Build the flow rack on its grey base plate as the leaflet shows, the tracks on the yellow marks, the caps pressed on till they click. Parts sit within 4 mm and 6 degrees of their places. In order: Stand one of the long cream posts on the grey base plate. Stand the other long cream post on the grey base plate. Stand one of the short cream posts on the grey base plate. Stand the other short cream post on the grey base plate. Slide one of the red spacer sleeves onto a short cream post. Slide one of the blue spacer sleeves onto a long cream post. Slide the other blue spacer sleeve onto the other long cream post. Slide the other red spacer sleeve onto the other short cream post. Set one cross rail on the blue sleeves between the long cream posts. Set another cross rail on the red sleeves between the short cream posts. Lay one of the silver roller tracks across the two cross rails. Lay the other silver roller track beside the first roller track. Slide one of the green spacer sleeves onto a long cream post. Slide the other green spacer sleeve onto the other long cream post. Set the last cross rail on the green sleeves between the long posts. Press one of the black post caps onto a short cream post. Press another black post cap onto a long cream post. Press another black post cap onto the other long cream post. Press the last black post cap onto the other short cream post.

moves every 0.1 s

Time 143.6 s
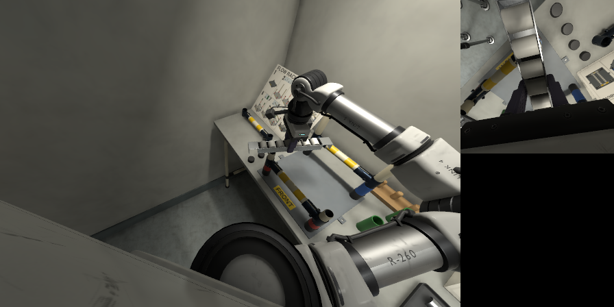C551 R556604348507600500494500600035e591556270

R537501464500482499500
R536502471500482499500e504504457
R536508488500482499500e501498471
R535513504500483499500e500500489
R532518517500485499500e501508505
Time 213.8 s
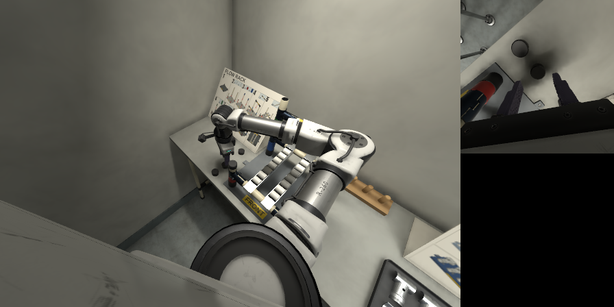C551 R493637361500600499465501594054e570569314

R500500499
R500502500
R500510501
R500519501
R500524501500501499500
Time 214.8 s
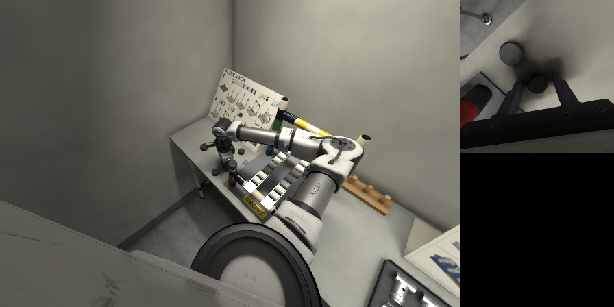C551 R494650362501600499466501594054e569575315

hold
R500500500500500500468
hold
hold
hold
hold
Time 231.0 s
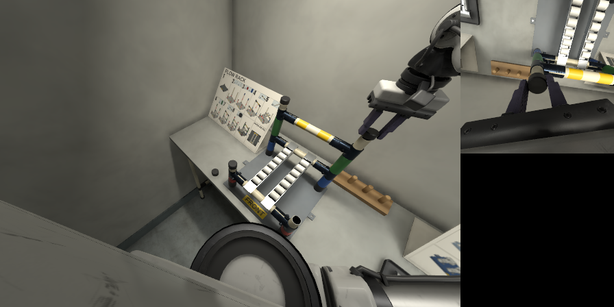C551 R595570331499600499409500542033e589542246

R500504500
R499504499
R499505499
R500505500
R501505500
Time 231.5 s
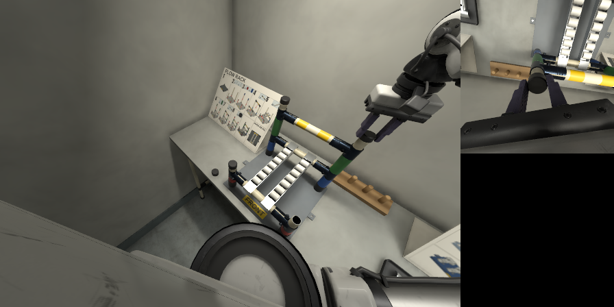C551 R595572330499600499409500542033e590543246

R500505500
R500505500
hold
hold
hold
R500501500
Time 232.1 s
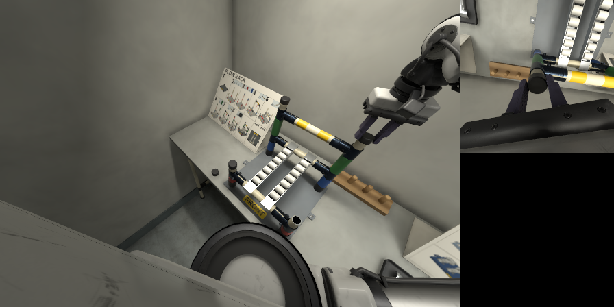C551 R595574330499600499409500542033e590544245

R500503500
R500505500
R500505500
R500507501
R501509501
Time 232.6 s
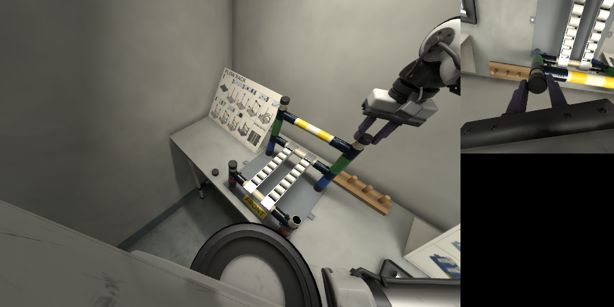C551 R595575331500600500409500542033e590544246

R501511500
R501513500
R500513500
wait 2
R501510500
hold
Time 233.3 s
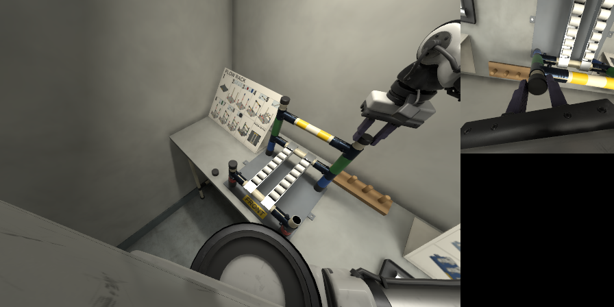C551 R595576331500600500409500542033e590545245

R501501501500500500500
hold
hold
hold
R500501500500500500521
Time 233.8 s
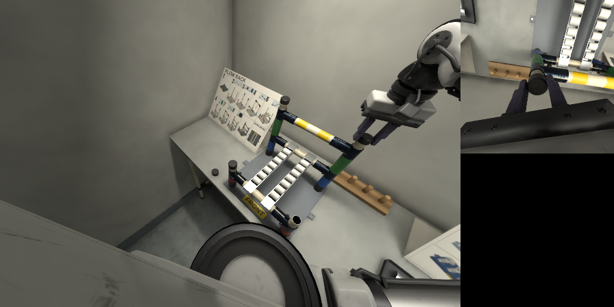C551 R595576331500600500409500542033e590545245

hold
hold
hold
hold
hold
R499491500
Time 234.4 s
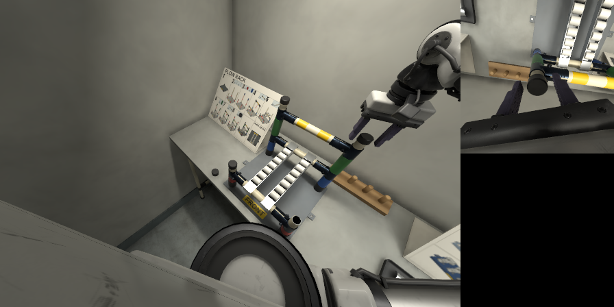C551 R595576331500600500409500542054e590545245

R497482501
R488481506
R478485511
R467491518
R458497522
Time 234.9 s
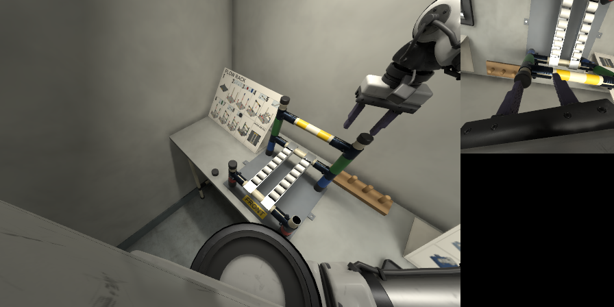C551 R586568335500600500409500542054e589540250

R454500524
R453500524e494490527
R453500524500500501500e492488529
R453501524
R453503524
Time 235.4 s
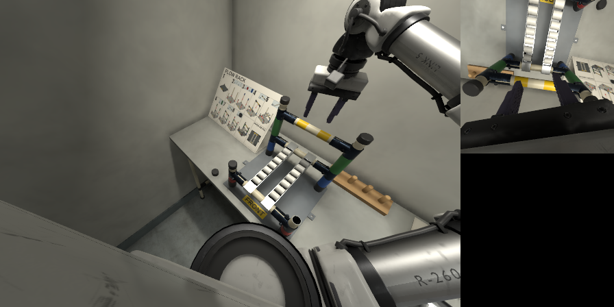C551 R562568348500600499409500542054e585535265

R454508524
R456515523
R458522521
R462530519e492505528
R466536517500499500500e493507526
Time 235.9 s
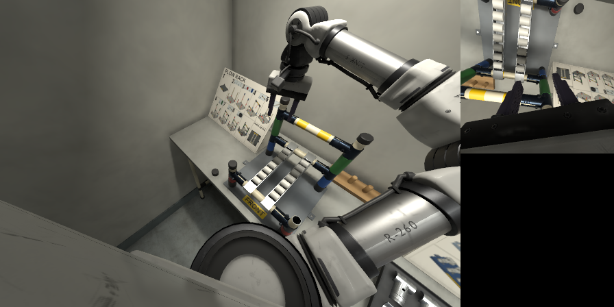C551 R541576359500600499409500542054e581535282

R469538516
R471538515
R476531512
R482523509
R491512505
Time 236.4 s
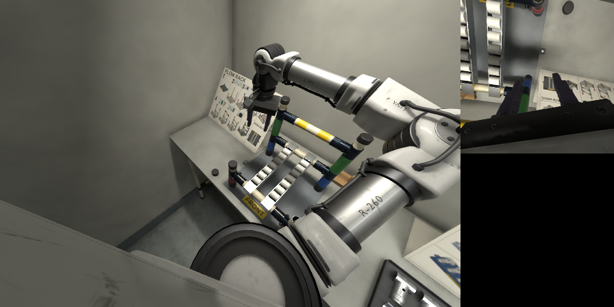C551 R525595367500600499409501542054e577541294

hold
hold
hold
hold
B496496500
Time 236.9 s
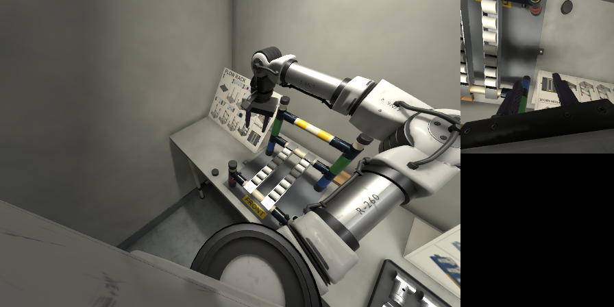C551 R524596367500600499409500542054e577541295

B490490500
B483482500
B476475500
B470469500
B466464500
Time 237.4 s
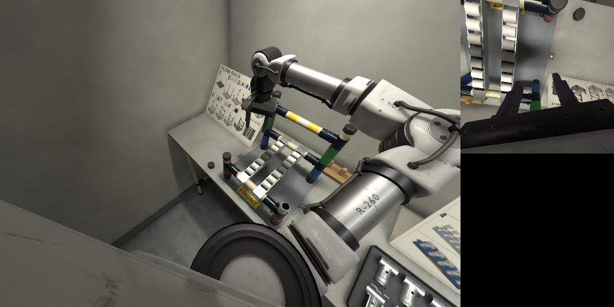C551 R524596367500600499409500542054e577541294

B464461500
B462460500
B462461500
B464462501
B467465501
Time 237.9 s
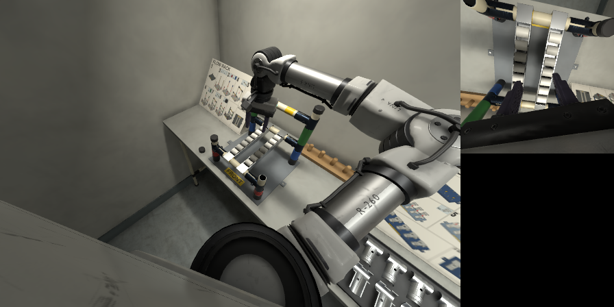C551 R524596367500600499409500542054e577541295

B471469500
B476475500
B483482500
B490490500
hold
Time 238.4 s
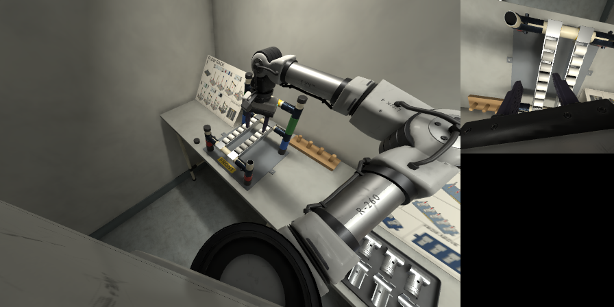C551 R524596367500600499409500542054e577541295

R499501501
hold
hold
hold
R491500504
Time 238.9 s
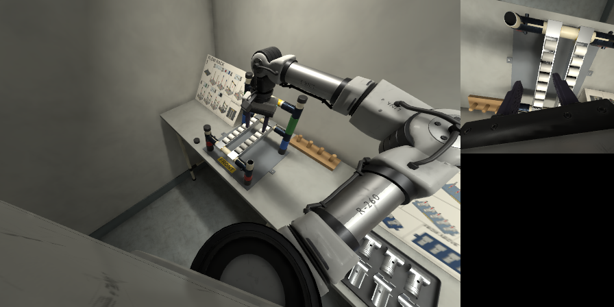C551 R524596367500600499409500542054e577541295

R480500510
R467500517
R457500522
R451500525
R450500525
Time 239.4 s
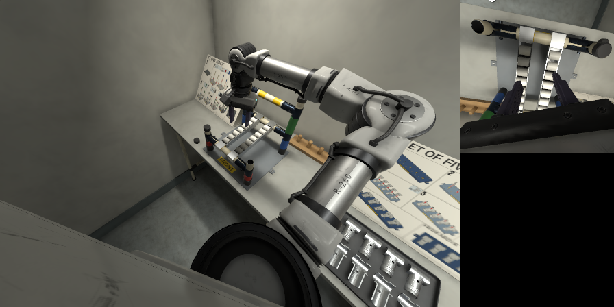C551 R509596375500600499409501542054e566541310

R450500525
R450500525
R449500526
R449501526
R450504525
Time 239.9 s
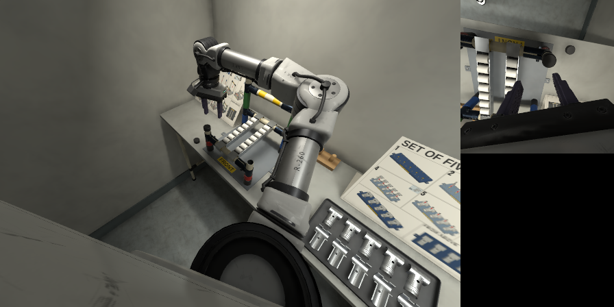C551 R479596390500600499409501542054e543543328

R451510525
R454519524
R459530521
R469541516
R479549511
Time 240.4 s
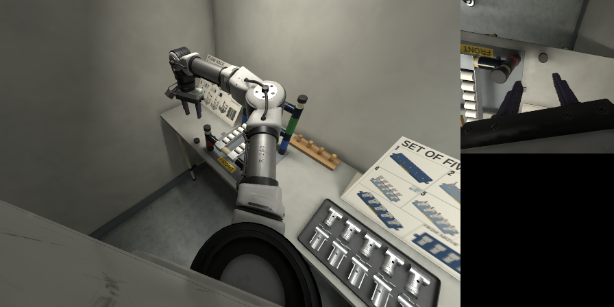C551 R457608402500600498409501542054e520552338

R489554507
R496554503
R499546501
R500534500
R500518500
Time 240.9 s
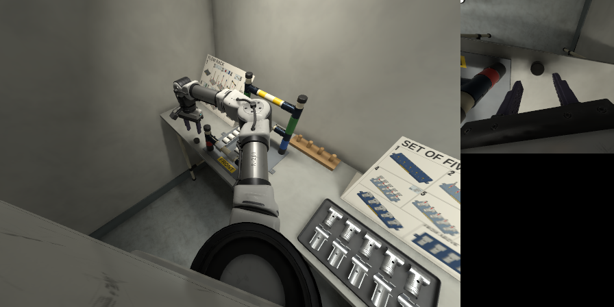C551 R453633404500600499409500542054e517565341

hold
hold
hold
R500511500
R500522500500501500500
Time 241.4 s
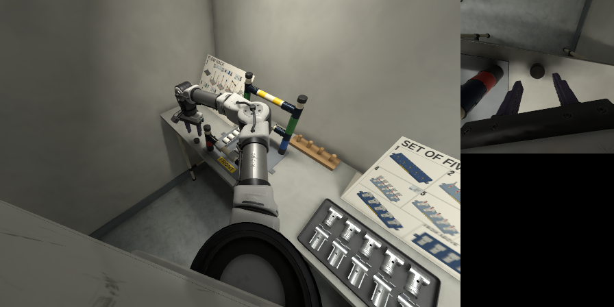C551 R453638404500600499409500542054e517566341

R501528500
R501527501e497510501
R500524500
R500518500
R500510500
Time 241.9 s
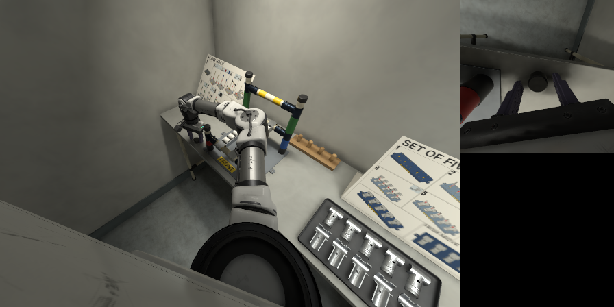C551 R454649404500600499410500543054e516572341

hold
hold
R500500500500500500468
hold
hold
hold
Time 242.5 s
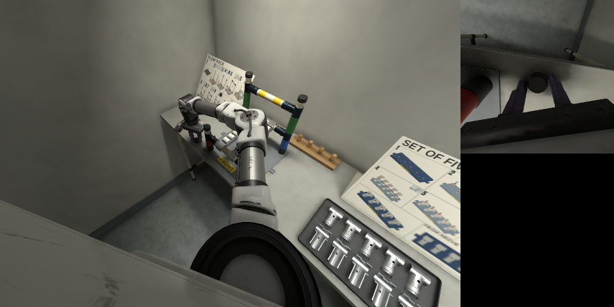C551 R454650404500600499410500543033e516572341

hold
hold
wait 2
R500485500
R500469500500501500500
R500457500500504500500
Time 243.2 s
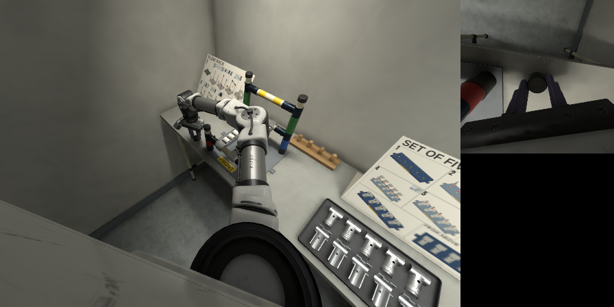C551 R454643404500600499410500543032e517569341

R500453500500507500500
R500449500500511500500
R501448499500514500500
R504448495500515500500
R510451490500516500500
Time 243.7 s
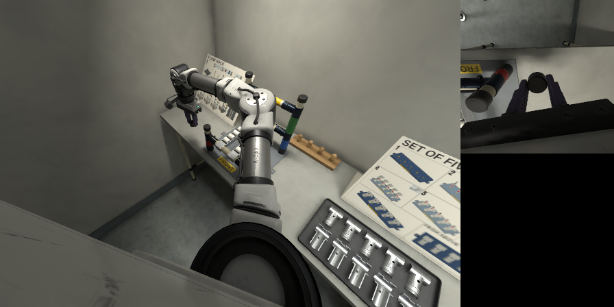C551 R454619403500600500419500559032e518555339

R519460482500518500500
R527471473499518500500
R534484467499517500500
R538493464499515500500
R539499462499515500500e550495477
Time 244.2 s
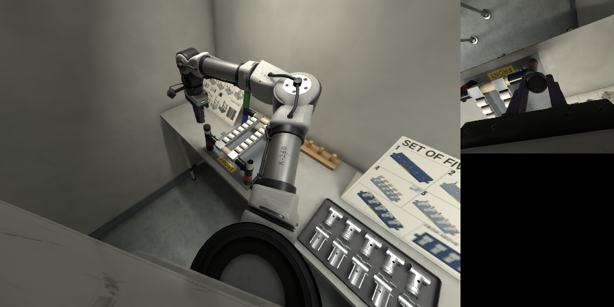C551 R469603388500600500443500582032e538543330

R539501462499514500500e548501476
R539501462499514500500e545500473
R539501462499514500500e545508472
R538501462499514500500e543508469
R539501463499514500500e540502464
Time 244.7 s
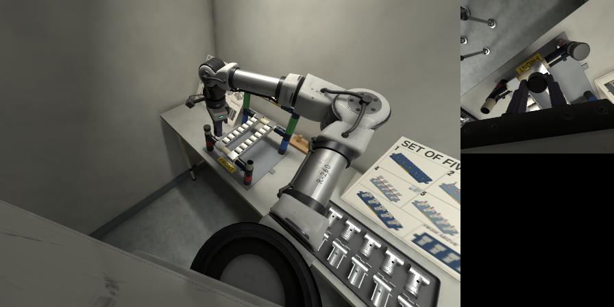C551 R489604368500600500467500594032e563545315

R539501462499514500500
R538501462500514500500
R538501462500514500500
R538501463499514500500
R535502466499513500500
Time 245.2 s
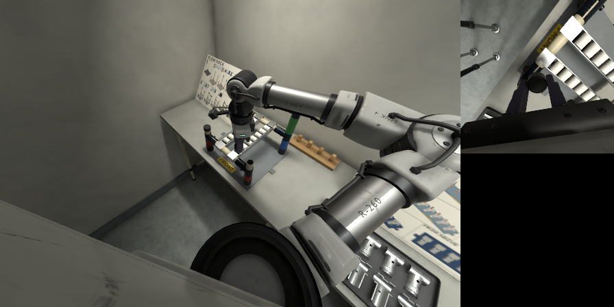C551 R508604350500600500490500599032e580543291

R529504471499511500500
R519510482499507500500
R510515491500503500500
R504512497500501500500
hold
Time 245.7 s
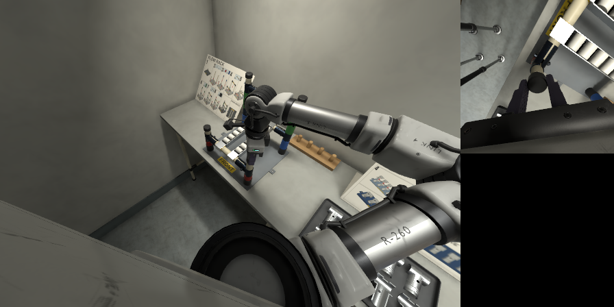C551 R519609339500600500504500600032e586545279

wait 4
R500500501
hold
hold
hold
R500501500
R499503500
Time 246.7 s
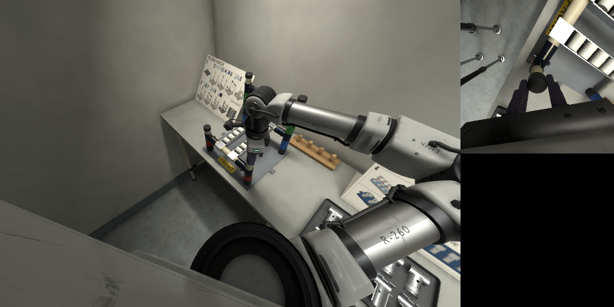C551 R519609339500600500504500600032e586545279

R499505500
R500505500
R500505500
R500505500
R500504500
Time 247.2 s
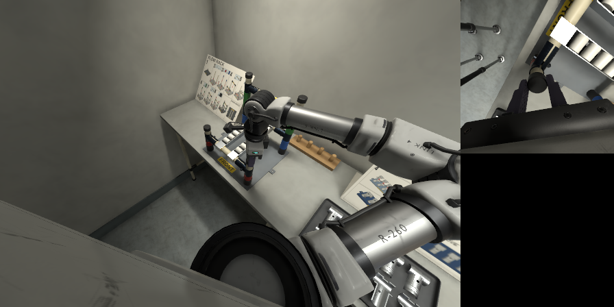C551 R519612339500600500504500600032e586546280

R500504500
R500505500
R500505500
R500503500
hold
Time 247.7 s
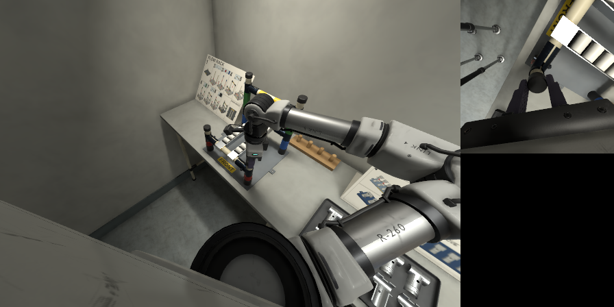C551 R519614339500600500504500600032e586547280

hold
R500501500
R500502500
R500504500
R500505500
R500506500
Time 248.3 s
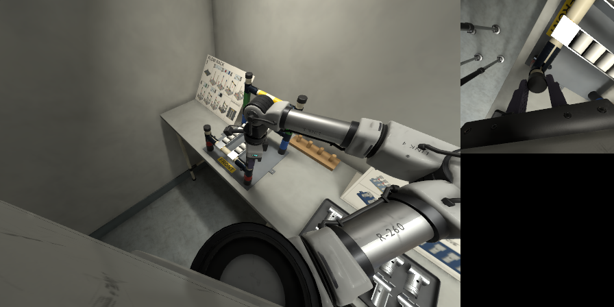C551 R519615339500600500504500600032e586547281

R500508500
R500510500
R500511500
R500512500
R500511500
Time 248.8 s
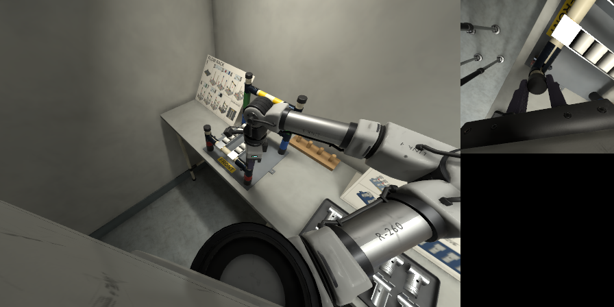C551 R519616340500600500504500600032e586548281

R500501501500500500500
hold
hold
hold
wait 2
R500500500
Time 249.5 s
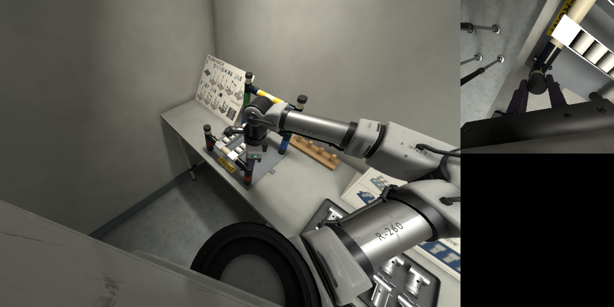C551 R519616339500600500504500600032e586548281

hold
hold
hold
R500500500500500500522
hold
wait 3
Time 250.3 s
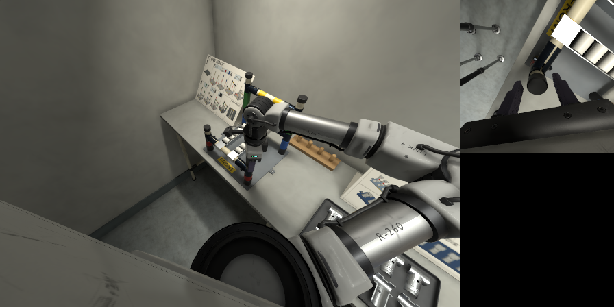C551 R519616339500600500504500600054e586548281

hold
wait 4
R500489499
R500478498
R499470493
R497468487
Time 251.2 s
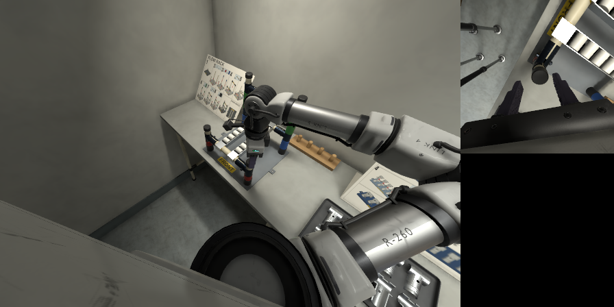C551 R518608338500600500504500600054e586544278

R496468480
R495471476e503497486
R495478479e505508493
R496485485e504508497
R498492492
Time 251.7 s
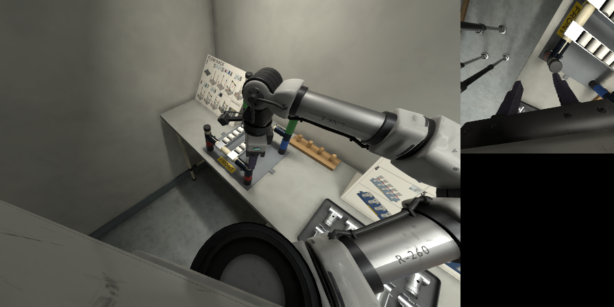C551 R516594327501600500504500600054e587543272

hold
hold
hold
hold
hold
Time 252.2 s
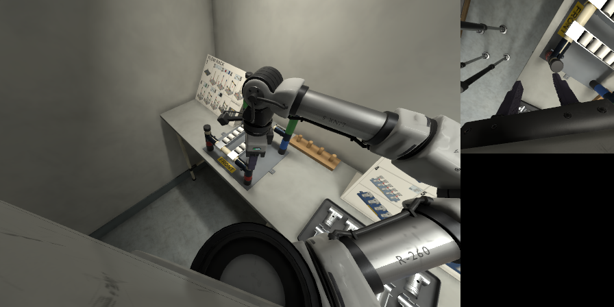C551 R516593327500600500504500600054e587543272

hold
hold
hold
hold
hold
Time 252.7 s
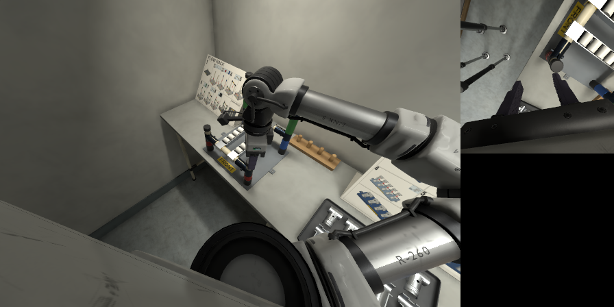C551 R516593327500600500504500600054e587543272

done
